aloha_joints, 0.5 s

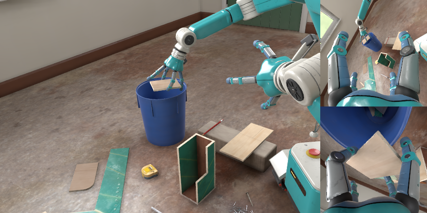R joints 47 71 -34 81 70 -46 -84, 625 -479 334, 46 9 -88, -20 98 0, 83, tips 0 -51 123, 75 0 122, 0 46 123, -81 0 120. L joints 43 47 -13 139 -93 59 -110, 407 74 587, 8 -93 -36, -99 -10 4, 126, tips 0 73 123, 73 0 123, 0 -73 123, -73 0 123. Torso joints 15. Camera 631 722 885, 2 -88 -48, -100 3 -9
[0.743, 0.818, -0.219, 2.419, -1.628, 1.037, -1.911, 1.00, 0.000, 0.073, 0.123, 0.073, 0.000, 0.123, 0.000, -0.073, 0.123, -0.073, 0.000, 0.123, 0.826, 1.238, -0.592, 1.412, 1.219, -0.796, -1.473, 0.66, 0.000, -0.051, 0.123, 0.075, 0.000, 0.122, 0.000, 0.046, 0.123, -0.081, 0.000, 0.120, 0.015]

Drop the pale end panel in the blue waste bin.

[0.743, 0.818, -0.219, 2.419, -1.628, 1.037, -1.911, 1.00, 0.000, 0.073, 0.123, 0.073, 0.000, 0.123, 0.000, -0.073, 0.123, -0.073, 0.000, 0.123, 0.934, 1.114, -0.549, 0.912, 1.410, -0.770, -1.835, 0.54, 0.000, -0.035, 0.121, 0.075, 0.000, 0.122, 0.000, 0.022, 0.118, -0.084, 0.000, 0.117, 0.015]
